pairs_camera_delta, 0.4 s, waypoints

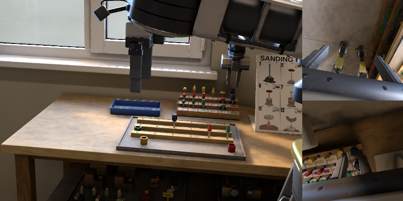R 341 -70 1644, -1 88 47, 99 7 -10, 25. L -20 -44 815, -4 96 28, 16 -27 95, 110. Base. Camera 502, 4 -96 -28

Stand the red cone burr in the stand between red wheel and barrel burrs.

R: position x=-75 y=+21 z=-122 rotation rx=+0.2 ry=-15.1 rz=-4.3 | base forward=+0 left=+0 turn_left=+0.0
